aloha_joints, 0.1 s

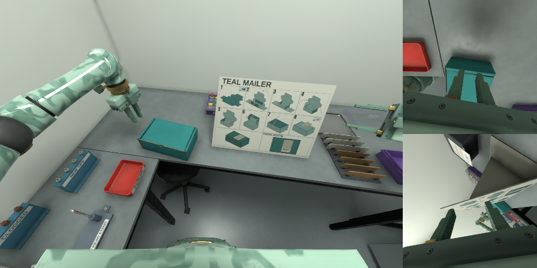R joints 36 53 15 47 149 -118 -102, 498 -539 200, 59 76 -25, -55 16 -82, 59. L joints 78 39 -65 73 121 -120 -40, 559 272 135, -5 -13 -99, 93 -37 0, 24. Torso joints 358. Base. Head 0 50. Camera 135 5 530, 64 0 -76, 0 -100 0
[1.363, 0.672, -1.143, 1.277, 2.115, -2.093, -0.692, 0.21, 0.626, 0.930, 0.271, 0.819, 2.600, -2.063, -1.774, 0.54, 0.358, 0.000, 0.000, 0.000, 0.001, 0.872]

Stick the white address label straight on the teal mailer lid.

[1.365, 0.669, -1.144, 1.277, 2.115, -2.094, -0.688, 0.21, 0.637, 0.931, 0.265, 0.802, 2.601, -2.071, -1.778, 0.54, 0.358, 0.009, -0.034, 0.029, 0.000, 0.871]
